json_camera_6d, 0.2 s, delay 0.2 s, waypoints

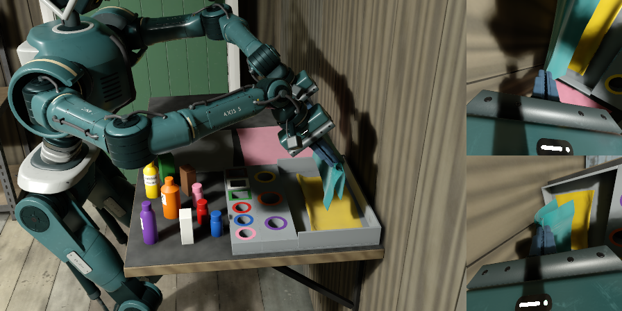R 214 8 1171, 65 64 42, -76 58 29, 2. L 207 -87 1335, 65 64 42, -76 59 28, 3. Base. Camera 1608, -3 -87 -50
{"right": {"position": [0.214, 0.008, 1.171], "rotation": [0.061, 0.504, -0.862, -0.761, 0.583, 0.286], "gripper": 0.002}, "left": {"position": [0.207, -0.087, 1.335], "rotation": [0.068, 0.497, -0.865, -0.759, 0.588, 0.278], "gripper": 0.003}, "base": [0.000, 0.000, 0.000]}

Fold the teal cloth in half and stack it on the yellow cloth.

{"right": {"position": [0.230, 0.011, 1.173], "rotation": [0.061, 0.507, -0.860, -0.765, 0.577, 0.286], "gripper": 0.005}, "left": {"position": [0.222, -0.084, 1.336], "rotation": [0.075, 0.499, -0.863, -0.763, 0.586, 0.272], "gripper": 0.005}, "base": [0.000, 0.000, 0.000]}
